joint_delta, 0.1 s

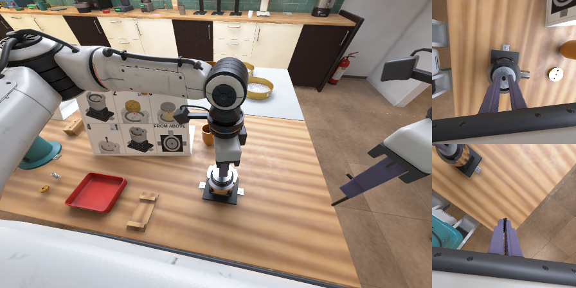R joints 115 62 -88 132 -65 100 -137, 303 -229 243, 1 0 -100, 50 -86 1, 4. L joints 97 21 -92 112 96 -88 -165, 361 31 143, 1 -1 -100, 97 25 0, 19. Torso joints 349. Base. Head 10 50. Camera 146 13 514, 63 11 -77, 17 -98 0

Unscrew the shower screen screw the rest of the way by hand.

R500500500500500500500496 L488499491501485508487500 B500500500 E500499
